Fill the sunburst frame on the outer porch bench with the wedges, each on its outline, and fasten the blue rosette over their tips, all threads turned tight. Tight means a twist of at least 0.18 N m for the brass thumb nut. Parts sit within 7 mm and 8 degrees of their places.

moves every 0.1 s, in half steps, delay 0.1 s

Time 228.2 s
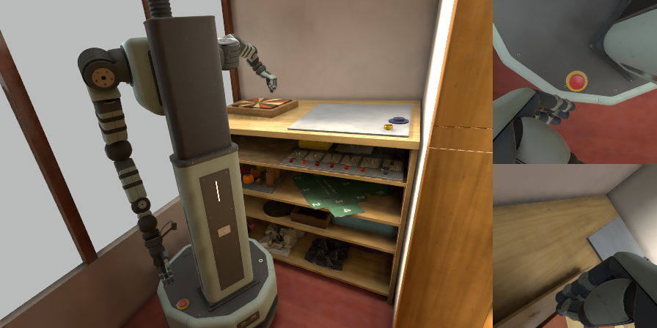C524 R529560652500600500594500465000t512535605i520542605m505542606r492534554e483494593 L410679434549539422521408467081t513510603i518411604m503410605r489410602e373572482

hold
hold
hold
R500496494
hold
hold
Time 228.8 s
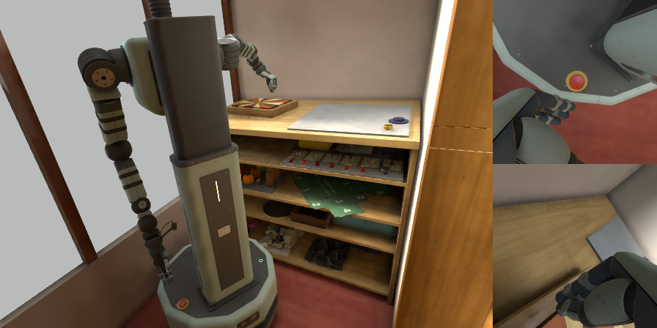C524 R530560652500600500594500465000t512535605i520542605m505542606r492534554e483494593 L410679434549539422521408467081t513510603i518411604m503410605r489410602e373572482

R499498496
hold
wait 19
R507480486t501501499i500501500m500501499
R519468473t500491501i502514503m501511501
R540472445t500478501i501523501m501524501r500500501
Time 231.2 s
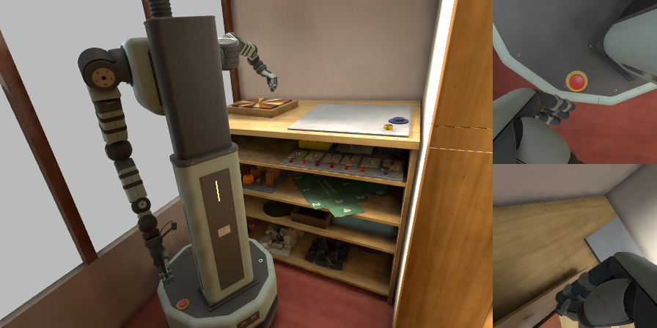C524 R531557651500600500594500465000t512535605i520542605m505543605r492534554e482492593 L410679434549539422521408467081t513510603i518411604m503410605r489410602e373572482

R561486420500498500500t500474500i502527500m500525500e465478496
R573492404i499519499m499519499e471490496
R579494399i499511498e480498498
R581496395e494500500
R583496393e507508502
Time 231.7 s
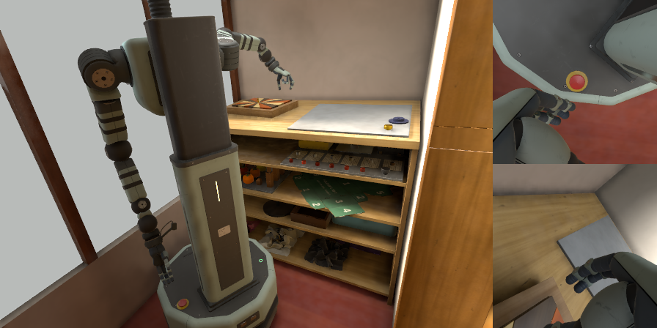C524 R548555629500600500594500466049t512509605i520570606m505570605r492534555e474487591 L410679434549539422521408467081t513510603i518411604m503410605r489410602e373573483

R581496395e518510503
R581496395e531508503
R581496395e541508502
R583496393e551512501
R581498395
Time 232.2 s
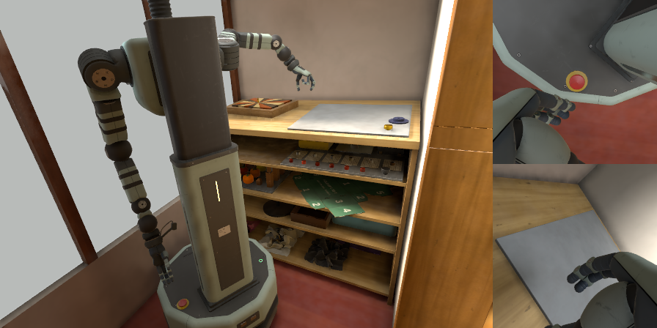C524 R570555602500600500594500465050t512508605i520571605m505571605r492534555e480488592 L410679434549539422521408467081t513510603i518411604m503410605r489410602e372573483

R581498395
R581496395
R581496395e584510481
R581496395499500498500
R580496396
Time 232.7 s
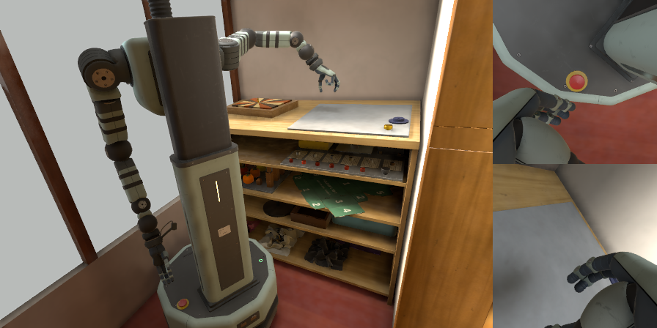C524 R592555574499600500594501465050t512508605i520571605m505571605r492534555e500490589 L410679434549539422521408467081t513510603i518411604m503410605r489410602e373573483

R580498396
R580498396
R581498395
R580498393
R581496395
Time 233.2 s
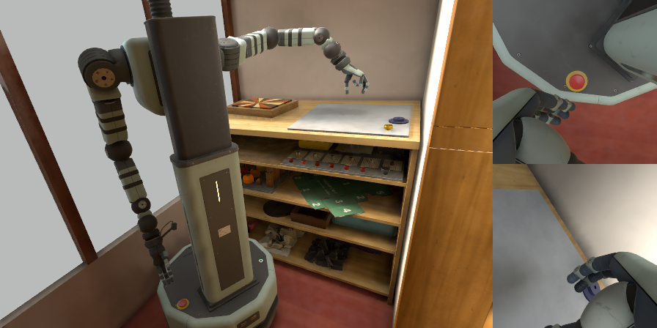C524 R613555548500600500594500465050t512508605i520571605m505571605r492534555e524492577 L410679434549539422521408467081t513510603i518411604m503410605r489410602e373573483

R581496397
R579500399
R575508400
R564522412500500500500
R553538426
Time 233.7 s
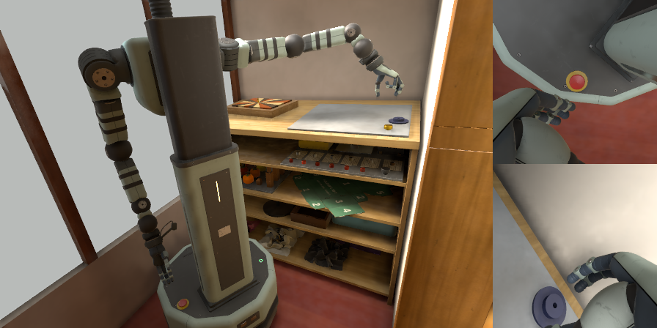C524 R635556521500600500594500465050t512508605i520571605m505571605r492534555e546503550 L411679434549539422521408467081t513510603i518411604m503410605r489410602e373573483

R535546452
R516550476
R505536496
R500516503
hold
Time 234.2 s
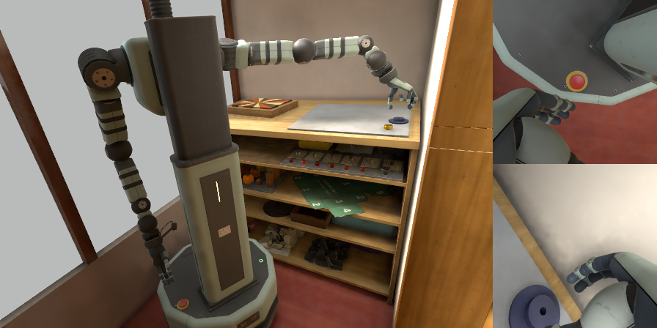C524 R641567512500600500594500465050t512508605i520571605m505571605r492534555e552508529 L411679433549539422521408467081t513510603i518411604m503410605r489410602e373573483

hold
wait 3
R497498503
hold
R496498501
hold
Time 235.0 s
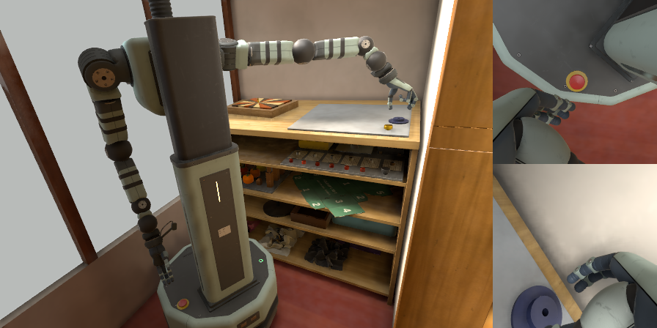C524 R642567513500600500594500465050t512508605i520571605m505571605r492534555e552508529 L411679433549539422521408467081t513510603i518411604m503410605r489410602e373573483

hold
R499522496t500502500i500498500m500497500
R499544493t500505500i500495500m500495500
R499552493m500495500
R499544498t500504500i500495500m500495500
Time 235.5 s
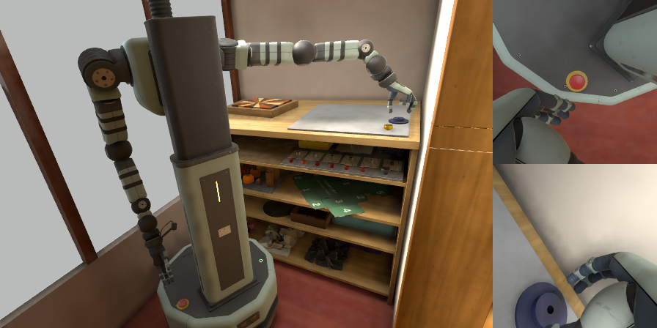C524 R642572512500600500594500465047t512509605i520569605m505569605r492534555e552510527 L410679433549539422521408467081t513510603i518411604m503410605r489410602e373573483

R497524500t500504500i500495500m500495500
R497506500t500504500i500495500m500495500
Rt500504500i500495500m500495500
Rt500505500i500495500m500495500
Rt500505500i500495500m500500499
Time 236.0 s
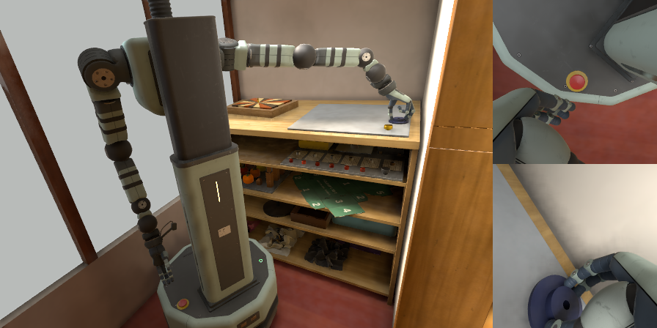C524 R642578512500600500594500465035t512514605i520562605m505562606r492534555e552512524 L410679433549539422521408467081t513510603i518411604m503410605r489410602e373572483

Rt500500499i500497500
Rt501505499m500497499
R497496500t501509498i499496499m500493499r500500498
R497474500t501513498i499495499m500493499
R496446501r500500497
R488418510500496500500t501513498i499494498m500494498
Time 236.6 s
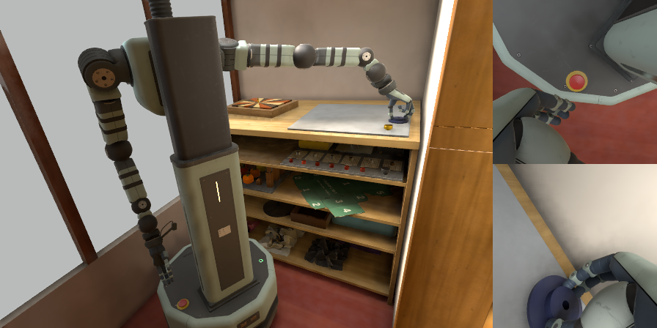C524 R642576512500600500594500465032t512515604i520559606m505560605r492534554e552512525 L411679433549539422521408467081t513510603i518411604m503410605r489410602e373573483

R474404522500492500500r500500498
R459416538500488500500r500500498
R445440552500484500500
R434458561500480500500r500500498
R419472571500476500500
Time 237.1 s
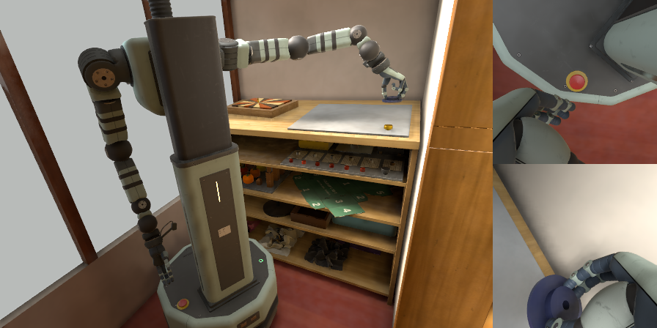C524 R634557519500600500596500473031t513515604i520559605m505560605r492534551e548504546 L410679433549539422521408467081t513510603i518411604m503410605r489410602e373573483

R405488580500472500500i500495499r500500498e430448603
R398498587498470501500e427448593
R399498588498470501500e425456579
R401500587498470501500r500501498
R403502587498470501500
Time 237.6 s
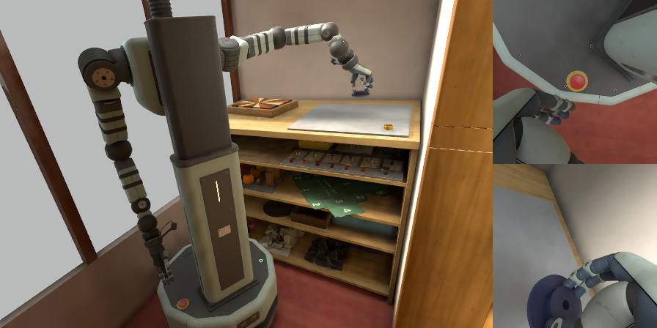C524 R610553541500600500600500499031t513515604i520559605m505560605r492534549e530492571 L410679434549539422521408467081t513510603i518411604m503410605r489410602e373572482

R402500588500470500500
R402498588500470500500
R402498588498470501500r499501500
R402500588500470503500
R402500588501470502500
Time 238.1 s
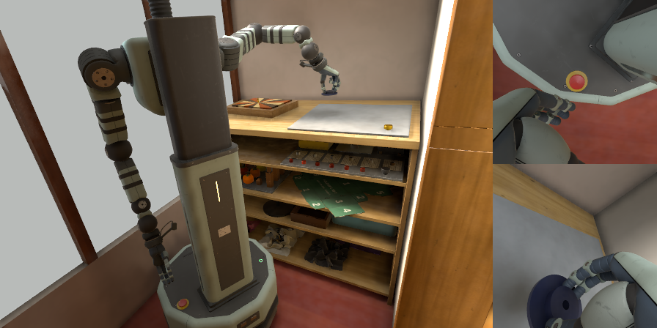C524 R585553565501600500596499526031t513515604i520559605m505560605r492535547e507486586 L410679434549539422521408467081t513510603i518411604m503410605r489410602e373572482

R403500587501470502500
R403500590500470500500e401500516
R403500590500470500500e398504510
R402500588500470500500e399502502
R402498588501470502500e404504495
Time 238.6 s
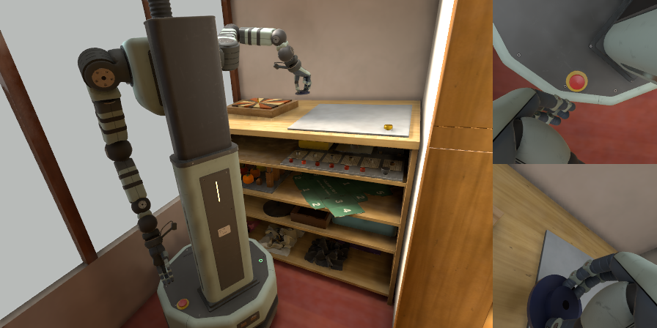C524 R559554589501600500585500552031t513515604i520559605m505560605r491536547e480484591 L410679434549539422521408467081t513510603i518411604m503410605r489410602e373572483

R402498588501470502500e407508489
R403498590501470502500e413508484
R403500590498470501500e421508481
R403500587498470501500e431510480
R408498583501472502500e441508479
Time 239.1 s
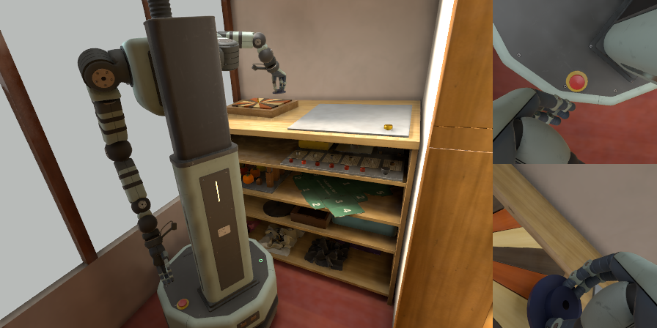C524 R535553611500600500570500571031t513515604i520559605m505560605r491536547e456486588 L410679434549539422521408467081t513510603i518411604m503410605r489410602e372573483

R419498574501474502500e453508482
R434498558501478502500
R451498541501484502500
R476498521
hold
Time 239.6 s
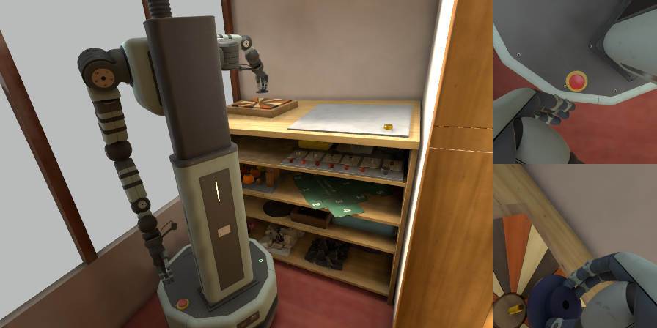C524 R513553631500600500551500586031t513515604i520559605m505560605r491536547e445487584 L410679434549539422521408467081t513510603i518411604m503410605r489410602e373573483

hold
R500498497
hold
R497500497
R489506493
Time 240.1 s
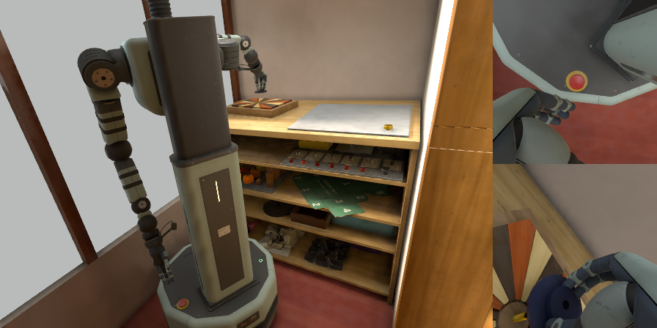C524 R512553632499600500550500586031t513515604i520559605m505560605r491536547e445487583 L410679434549539422521408467081t513510603i518411604m503410605r489410602e373573483

R481514490
R478518490
R479520491
R486520493
R496516495
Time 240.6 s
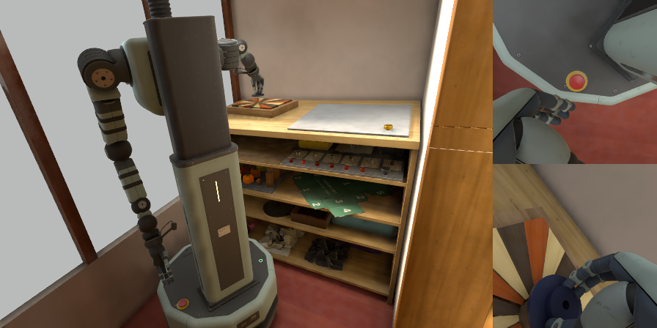C524 R507558630499600500550500586031t513515604i520559605m505560605r491536547e441490582 L410679434549539422521408467081t513510603i518411604m503410605r489410602e373573483

R500508497
hold
hold
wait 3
R503498497
hold
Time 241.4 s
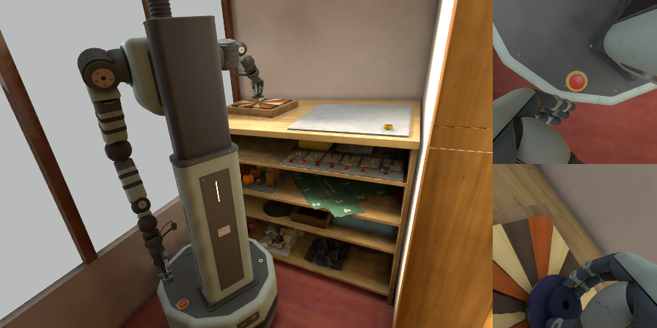C524 R507560630500600500550500586031t513515604i520559605m505560605r491536547e440491582 L410679434549539422521408467081t513510603i518411604m503410605r489410602e373573483

hold
hold
R500500497
R500506497
R500510497
R500510497t500512498m500493498
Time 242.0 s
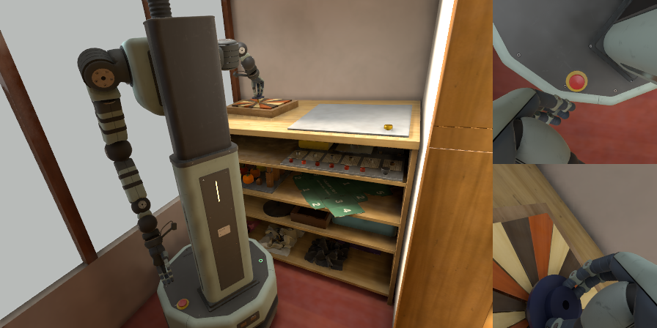C524 R508561630499600500550500586031t513515604i520559605m505560605r491536547e441492582 L410679434549539422521408467081t513510603i518411604m503410605r489410602e373573483

R500510497
R500510497
R500510497
R500510497e498516501
R500510497
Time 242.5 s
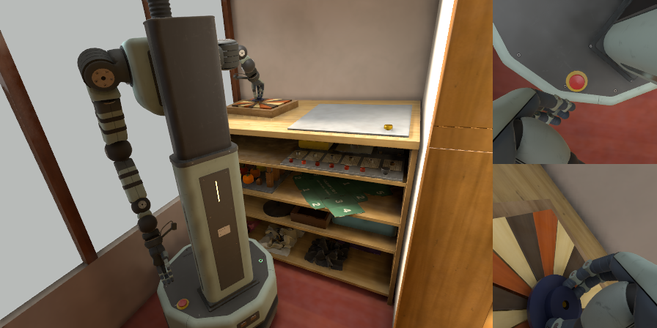C524 R508564630499600500550500586031t512515604i520559605m505560605r491536547e441494582 L410679434549539422521408467081t513510603i518411604m503410605r489410602e373573483

R500510497
R500510497
R500510497
R500506497
hold
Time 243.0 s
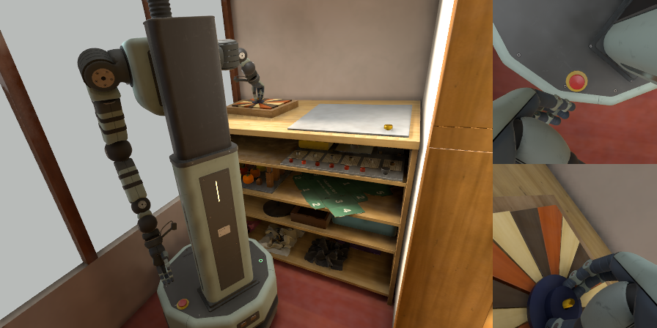C524 R508567630499600500550500586031t512515604i520559605m505560605r491536547e441497583 L410679434549539422521408467081t513510603i518411604m503410605r489410602e373573483

hold
Rt500507499i499497500m500496499
Rt500501500i500499500m500499500
Rt500499500i500501500m500501500
hold
R500498497t500499500i500501500m500501500
Rt500499500i500501500m500501500
Rt500495500i500505500m500505500
Ri500507500m500507500r500499504
Rt500497500r501498505
Rt500499500m500503500r501498506
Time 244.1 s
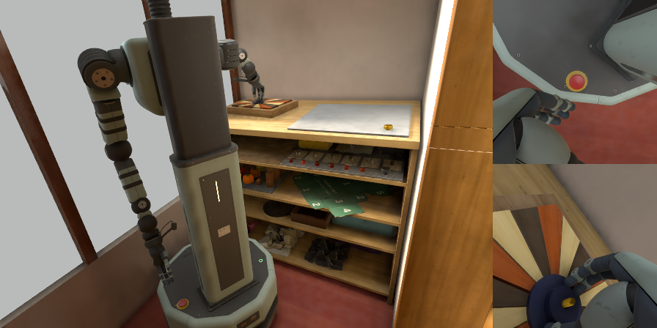C524 R508567630500600500551500586044t512510605i520566605m505567605r491535549e441497583 L410679434549539422521408467081t513510603i518411604m503410605r489410602e373573483

Rt500501500r500499504
Rr500500503
R500486497r500500502
R503462495
R517444477500506500500r500500501
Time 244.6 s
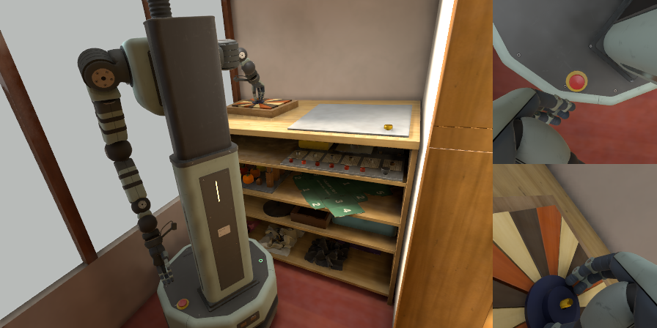C524 R508566630500600500550500586045t512510605i520568605m505568605r492534555e441496582 L410679434549539422521408467081t513510603i518411604m503410605r489410602e373573483

R541444447500514500500e511464501
R563458420500522500500e522472508
R578476403500528500500e536476514
R584490395500530500500e552480521
R587494395500530500500e563484525
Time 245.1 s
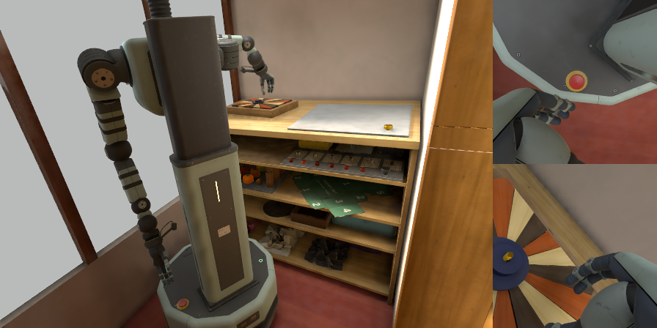C524 R522555612500600500565500576045t512510605i520568605m505568605r492534555e446487584 L410679434549539422521408467081t513510603i518411604m503410605r489410602e373573483

R587496395500530500500e579484525
R585498394499530498500e589484522
R584498392499530498500e598484517
R583496393500530500500e608486510
R584498392500530500500
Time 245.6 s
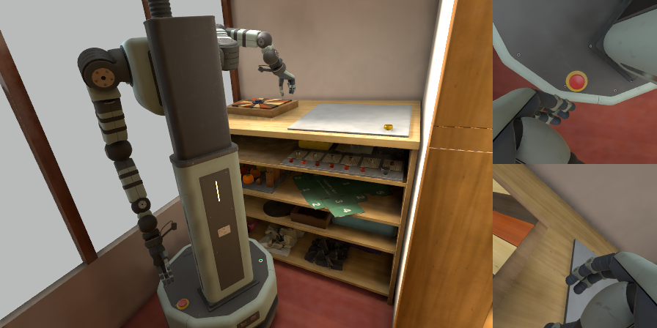C524 R544555585500600500583500556045t512510605i520568605m505568605r492534555e468483590 L410679434549539422521408467081t513510603i518411604m503410605r489410602e373572483

R585498394500530497500
R584496395500530497500
R583496393500530500500e613506478
R583496393500530500500
R584498395500530500500
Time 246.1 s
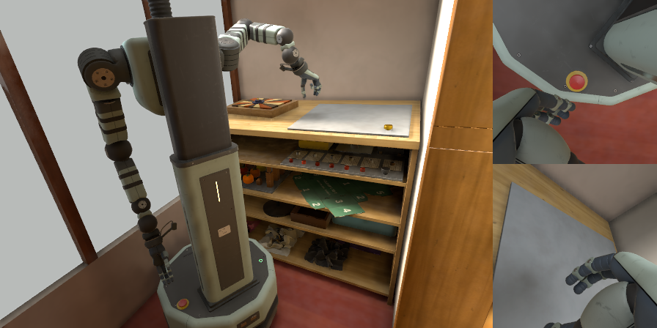C524 R567555558500600500595500531045t512510605i520568605m505568605r492534555e499481587 L410679434549539422521408467081t513510603i518411604m503410605r489410602e373572483

R584498395500530500500
R583496393499530498500
R581496395500530497500
R581496395502530499500
R582498396502530499500
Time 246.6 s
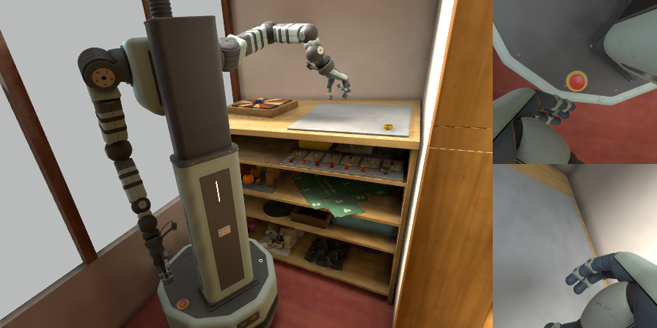C524 R587555533500600500600500507045t512510605i520568605m505568605r492534555e525487575 L410679434549539422521408467081t513510603i518411604m503410605r489410602e373572483

R582498396500530500500
R582498396499530498500
R582498396500530497500
R578510403500528497500
R568530413502524499500
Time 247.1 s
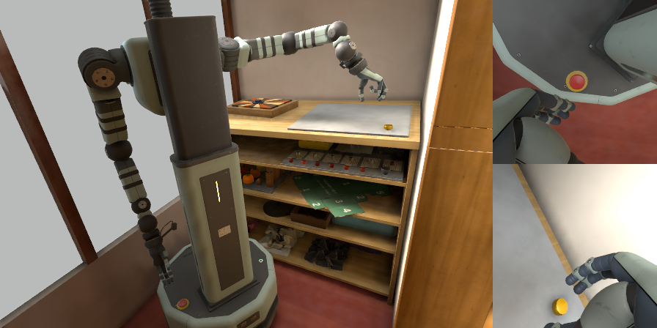C524 R612555503500600500597500476045t512510605i520568605m505568605r492534555e543500556 L411679434549539422521408467081t513510603i518411604m503410605r489410602e373572483

R551548436502518499500
R528554465500510497500
R509546489
R500522500
hold
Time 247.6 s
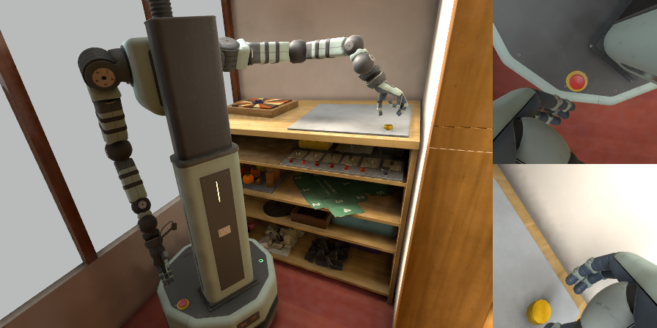C524 R621567492500600501594500466045t512510605i520568605m505568605r492534555e549508542 L411679433549539422521408467081t513510603i518411604m503410605r489410602e373572482

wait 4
R498498501
hold
hold
R497498500
hold
R497502500t500502500i499498500m500499500
R500520500t500505500i499495500m500495500
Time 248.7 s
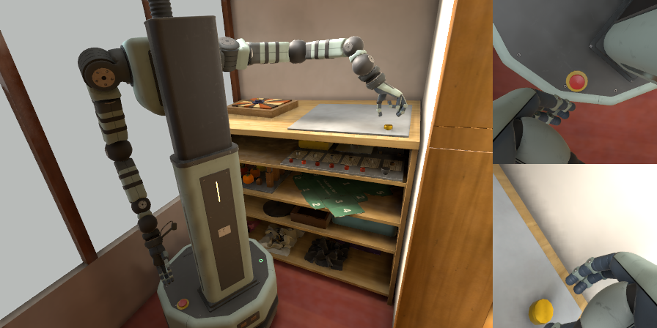C524 R621567492501600500594500466045t512510605i520568605m505568605r492534555e549508542 L411679433549539422521408467081t513510603i518411604m503410605r489410602e373572483

R503540500
R502550499t500505500i500495500m500495500
R499546498t500504500i500495500m500495500
R499526498t500504500i500495500m500495500
R499508498t500504500i500495500m500495500
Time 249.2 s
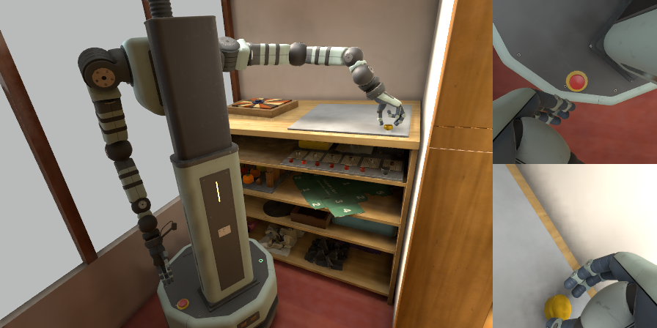C524 R622577492500600500594500466033t513516605i520561605m505562605r492534555e549510541 L411679433549539422521408467081t513510603i518411604m503410605r489410602e373572483

Rt500504500i500495500m500495500
Rt500505500i500495500m500495500
R498498501t500500499i500495500m501500500
Rt500504499i500499499m500499499
Rt501509498i500498499m500497498r500500499
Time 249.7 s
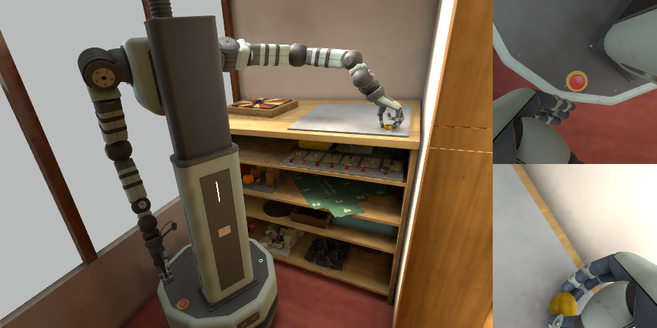C524 R622578492501600500594500466024t513519605i520555606m505557606r492534555e549511541 L411679433549539422521408467081t513510603i518411604m503410605r489410602e373572483

R497494500t501512498i499498499m500495498r500500497
R497472500t501509498m500496499
R496444501i499496499
R486416514498492501500r500500498
R472402532498480501500t500509498i500495499m500495498r500500498
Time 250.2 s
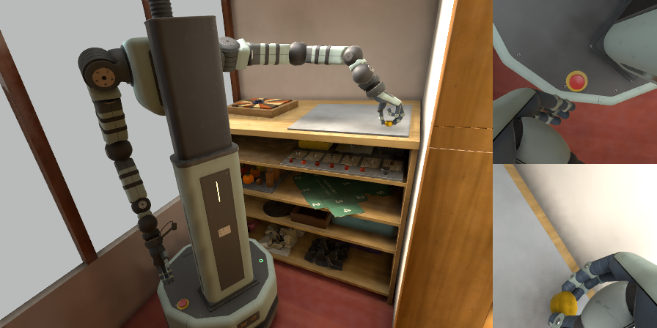C524 R622573492501600500594500466023t513521604i520556605m505557605r492534553e549509542 L411679433549539422521408467081t513510603i518411604m503410605r489410602e373572483

R450414561500462500500t501510498m500494498r500500498
R428442585500448500500i499494499r500500498
R417470599498438501500r500500498
R415490601500436503500r500501498
R435500578500452503500r500501498e481476530
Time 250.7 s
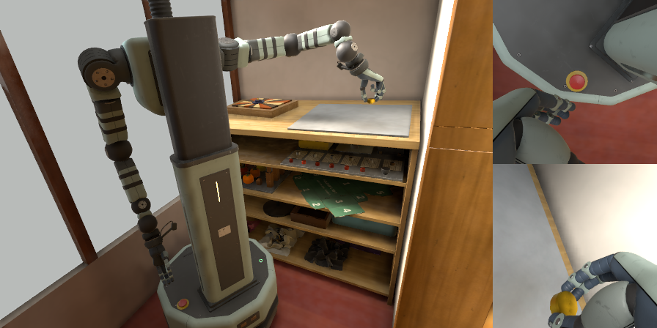C524 R608555509501600499600499502022t513521604i520555605m505557605r492534550e544501554 L410679433549539422521408467081t513510603i518411604m503410605r489410602e373572482

R461502546501470502500e487470519 Le502498499
R475502526501480502500e491470508
R477500522501484502500t500511497r500501499e494472502
R477498522500484500500e491474508
R477498525500484500500e491474508
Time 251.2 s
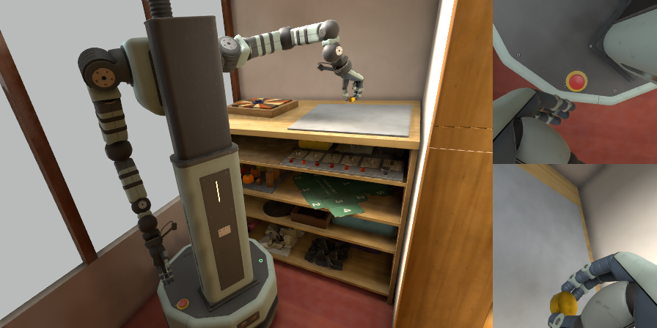C524 R597555522500600500596500529022t513520604i519555606m505556605r492535548e540494559 L411679433549539422521408467081t513510603i518411604m503410605r489410602e373573483

R477500525500484500500e489474509
R477500525500484500500e491476505
R459500548498470501500e481458511
R434500580498450501500e469434513
R417500599500438503500e460410505
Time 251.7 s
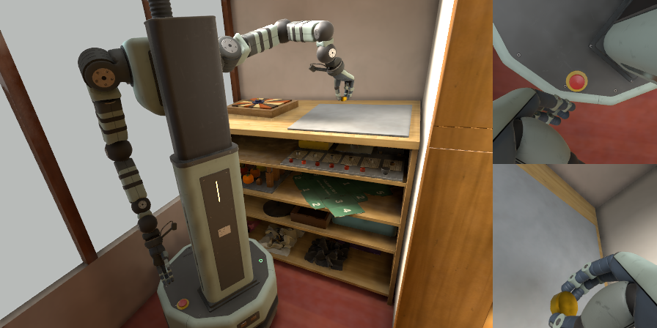C524 R590555531500600500588500548022t512521604i519555606m505557605r492536547e537486561 L411679433549539422521408467081t513510603i518411604m503410605r489410602e373572483

R412500603500434503500e456410498
R412500603500434500500e455422496
R413500605500434500500e457446508
R413500605498432501500
R413500605498432501500
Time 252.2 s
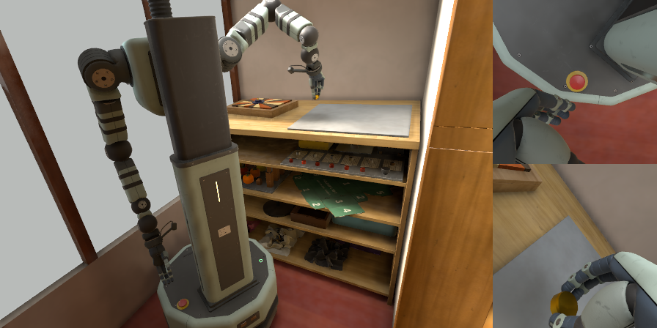C524 R567555558500600500547500588022t512521604i519555606m505557605r492536547e526465562 L410679434549539422521408467081t513510603i518411604m503410605r489410602e372572483

R413500605501434502500
R415500604501436502500e456476513
R415500604500434503500e460476508
R415498604500434500500e462486514
R413498605500434500500
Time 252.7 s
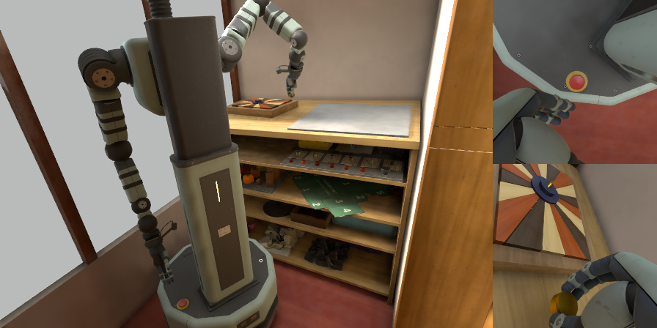C524 R544556586500600500487500599022t512521604i519555606m505557605r492536547e514459567 L410679434549539422521408467081t513510603i518411604m503410605r489410602e372573483

R413500605501434502500
R412500603501436502500
R413498602501436502500
R417498599501438502500t502510498i500494498
R421500593500442500500
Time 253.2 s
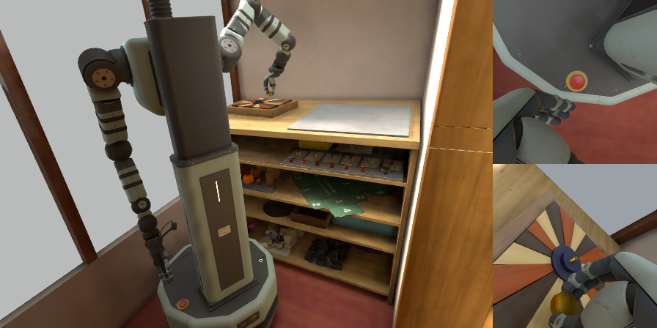C524 R521556614500600500433500574022t512521604i519555606m505557605r492536547e506462574 L410679434549539422521408467081t513510603i518411604m503410605r489410602e372573483

R434500577500450500500
R450498558501462502500
R470496533501478502500
R488496510
hold
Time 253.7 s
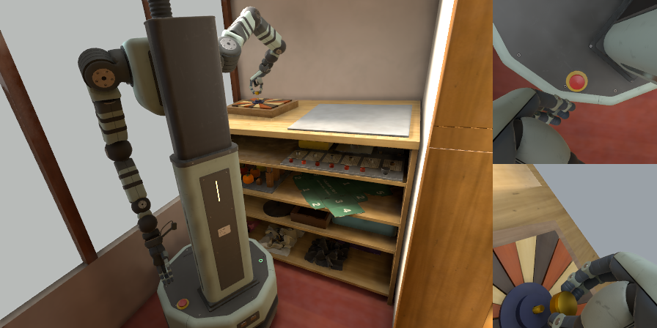C524 R506556633500600500409500542022t513520604i520555605m505556605r492536547e506471580 L410679434549539422521408467081t513510603i518411604m503410605r489410602e372573483

hold
hold
hold
hold
R500498494
hold
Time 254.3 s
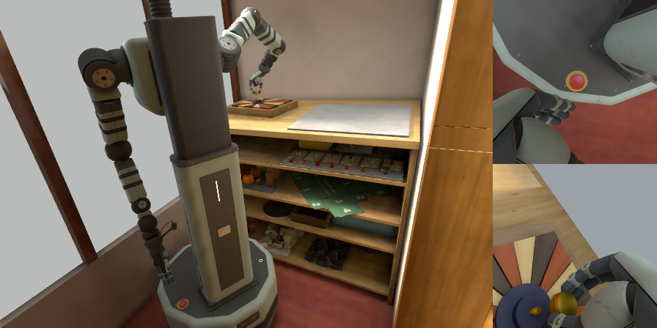C524 R506556633500600500409500542022t513520604i520555605m505556605r492536547e506471580 L410679434549539422521408467081t513510603i518411604m503410605r489410602e372573483

hold
hold
R501504489
R504512481
R503516482
R499514490
